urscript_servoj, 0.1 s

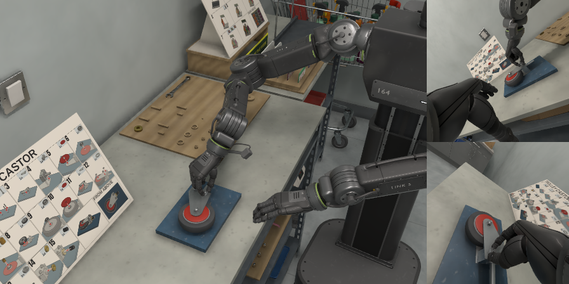R joints 31 59 -35 98 36 -69 52, 553 -396 72, 0 0 -100, 92 -39 0, 2, tips 15 29 105, 16 49 106, 5 38 59, -8 34 54, -18 35 47. L joints 85 3 -106 64 102 -19 -11, 588 -168 117, 12 -27 -96, -41 87 -29, 81, tips 13 10 103, 18 -89 104, 3 -90 105, -11 -90 102, -24 -88 86. Torso joints 770. Base. Camera 1316 101 938, -68 -41 -61, -52 85 0
servoj([0.5471, 1.0298, -0.6170, 1.7099, 0.6233, -1.2060, 0.9019]) # right
rq_move(249) # right
set_thumb([0.015, 0.029, 0.105]) # right
set_index([0.016, 0.049, 0.106]) # right
set_middle([0.005, 0.038, 0.059]) # right
set_ring([-0.008, 0.034, 0.054]) # right
set_little([-0.018, 0.035, 0.047]) # right
servoj([1.4776, 0.0574, -1.8535, 1.1181, 1.7758, -0.3312, -0.1933]) # left
rq_move(0) # left
set_thumb([0.013, 0.010, 0.103]) # left
set_index([0.018, -0.089, 0.104]) # left
set_middle([0.003, -0.090, 0.105]) # left
set_ring([-0.011, -0.090, 0.102]) # left
set_little([-0.024, -0.088, 0.086]) # left
set_torso([0.770])
set_base([0.000, 0.000, 0.0000])

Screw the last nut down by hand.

servoj([0.5481, 1.0286, -0.6174, 1.7098, 0.6228, -1.2071, 0.9023]) # right
rq_move(231) # right
set_thumb([0.016, 0.024, 0.105]) # right
set_index([0.012, 0.054, 0.106]) # right
servoj([1.4768, 0.0579, -1.8525, 1.1177, 1.7766, -0.3317, -0.1949]) # left
set_base([0.000, 0.000, 0.0003])
